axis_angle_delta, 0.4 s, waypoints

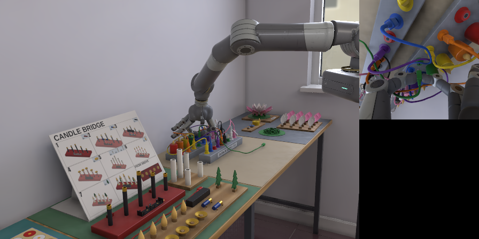R 548 -496 86, 2 -35 -94, 99 -11 6, 5, tips 0 -15 157, 30 123 158, 0 13 159, -30 123 158. Base. Camera 798 1182 570, -9 -97 -23, -99 10 -4

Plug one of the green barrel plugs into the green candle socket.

position: 0.2 -0.2 -1.2; rotation: 0.02 0.16 -0.99 5.4; gripper: 0.0; thumb: 0.0 1.8 -1.2; index: 0.0 0.3 -0.3; middle: 0.0 -3.0 -2.1; ring: 0.0 0.4 -0.4
base: 0.0 0.0 0.0
